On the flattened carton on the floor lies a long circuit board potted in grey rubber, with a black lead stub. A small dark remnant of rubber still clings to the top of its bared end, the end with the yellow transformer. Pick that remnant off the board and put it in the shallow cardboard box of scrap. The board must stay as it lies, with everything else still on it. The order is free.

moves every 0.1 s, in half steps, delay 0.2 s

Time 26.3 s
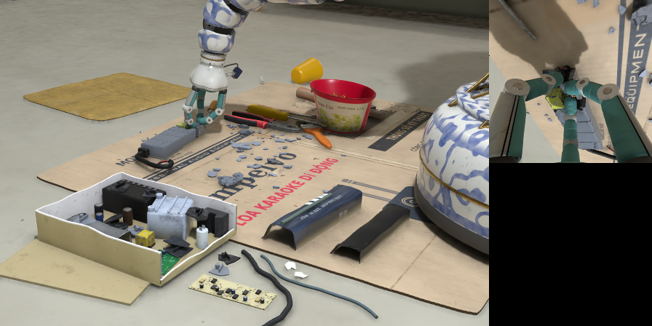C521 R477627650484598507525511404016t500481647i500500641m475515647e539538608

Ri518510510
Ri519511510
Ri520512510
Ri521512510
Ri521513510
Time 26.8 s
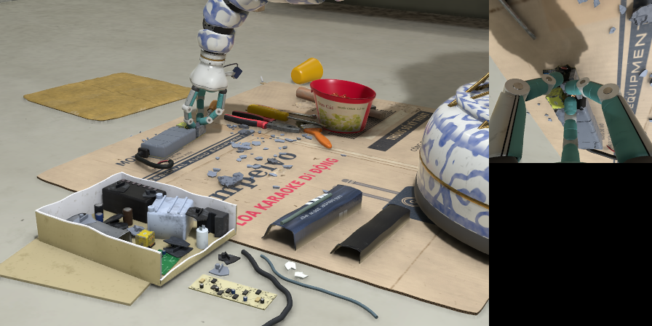C521 R477627650484598507525511404017t500481647i501500641m475515647e539538608

Ri521512510
Ri520512510
Ri519511510
hold
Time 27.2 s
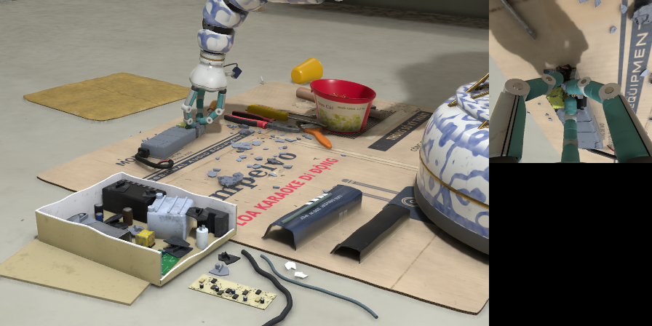C521 R476627650484598508525511404018t500481647i502501641m475515647e539538608

Ri518510509
Ri517510509
Ri516510509
Ri515509509
Ri514509509
Ri513508509
hold
R503516497i513508509
R503518497
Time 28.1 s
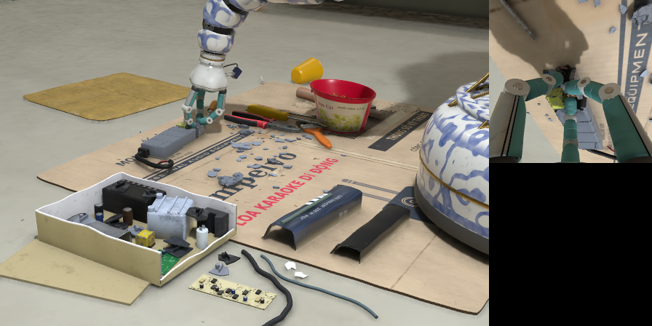C521 R477627650484598507525511404017t500481647i501501640m475515647e539538608

R503520497
R504522499i514509509
R502524500
R502524500i515510510
R502524500i516510510
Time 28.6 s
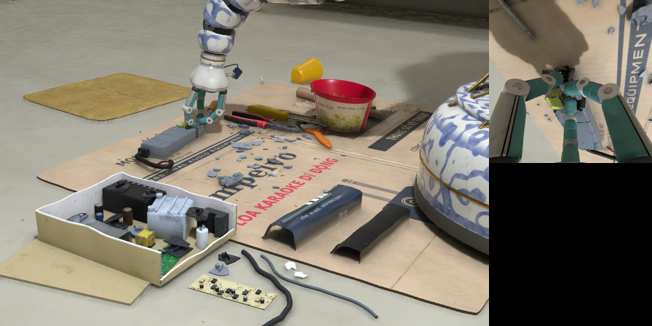C521 R477627650484598507525511404016t500481647i500500639m475515647e539538608

Ri516511510
R502524498i517511510
hold
Ri516510510
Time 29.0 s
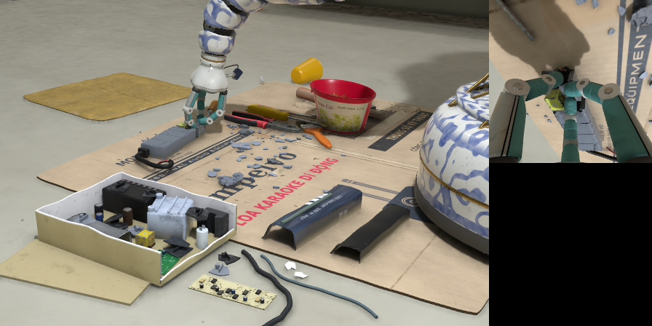C521 R477628650484598507525511404017t500481647i499500638m475515647e539538608

Ri515509510
Ri513509510
Ri511508509
Ri510508509
Ri508507508
Ri507507508
Ri506506508
Ri505506507
R500518500t500509500m509495500
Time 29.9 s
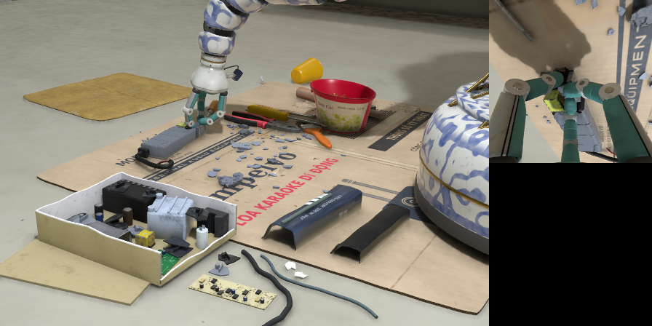C521 R477628649484598507525511404018t500481647i498499636m475515647e539539608

Ri508507509m510494500
Rt500508500i510508510
Rt500509499i511508510m515492498
Rt500512496i513508510m516490496
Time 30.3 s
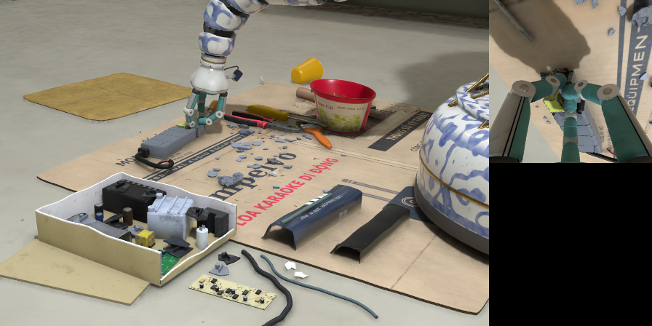C521 R477628650484598508525511404013t500486648i496499635m478513648e539539608

Rt500515494i515508511
Rt500517491i516508511
Rt500518489i517507511
Rt500519487
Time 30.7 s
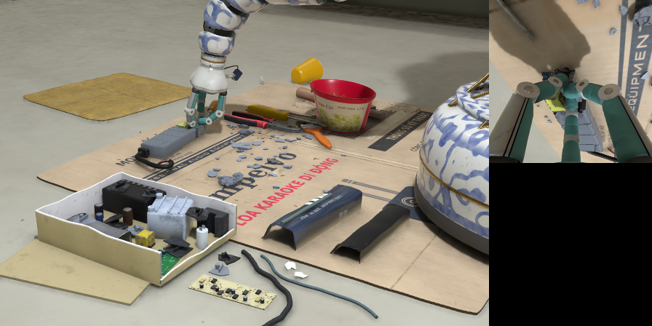C521 R477628650484598508525512404010t500488649i498500636m480514650e539539608

hold
hold
hold
R503520495500500498500
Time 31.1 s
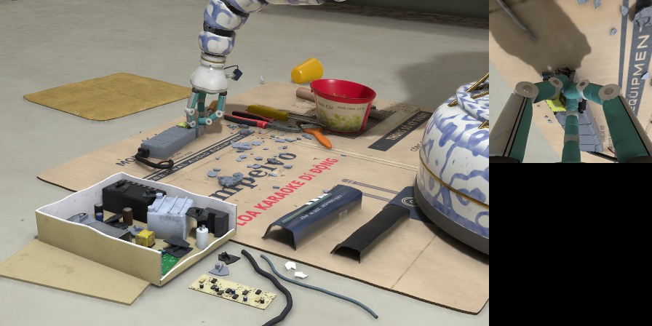C521 R477628650484598507525512404010t500489647i497501636m480515650e539539608

hold
hold
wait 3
Rt500501500i507504507m504495497
Rt500502500i510506509m511489494
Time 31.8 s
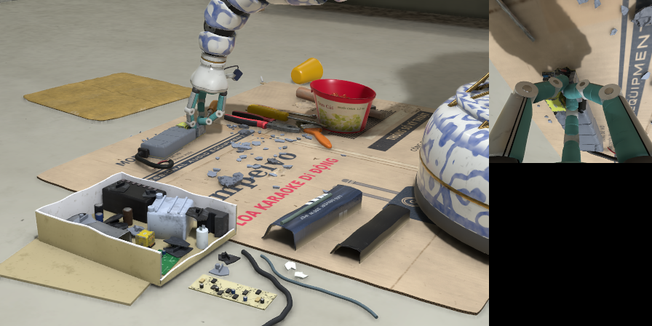C521 R477628650483598507525512404010t500489647i497500636m480515650e540539608

Rt500503500i513508510
Rt500506499i517511511m511490495
Rt500509497i520514512
Rt500511496i519515512m510490495
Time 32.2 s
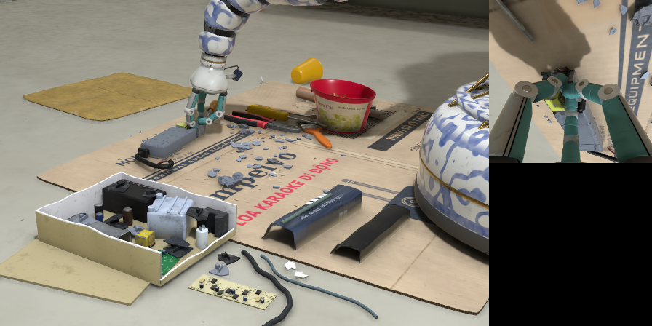C521 R477628650483598508525512404010t500488648i498500636m479514649e540539608

Rt500512494i519515512
hold
hold
R503520495
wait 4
